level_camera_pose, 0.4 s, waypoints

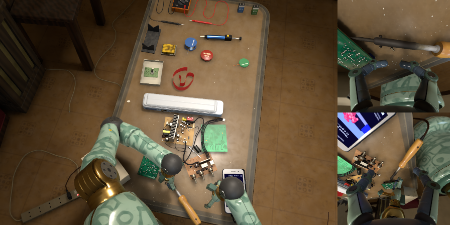R 130 1043 209, -21 97 10, -46 0 -89, 61, tips 0 -37 96, 0 36 97. L -18 1143 275, -13 99 -9, 61 1 -80, 16, tips 0 14 85, 0 -13 85. Camera 1175, 0 90 43, 100 1 0
R532761302479597510454500411061t500500500i500500500 L496786319487599491561501420016t500500500i500500500

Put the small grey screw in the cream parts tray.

L496794319487599492558501418016t500500499
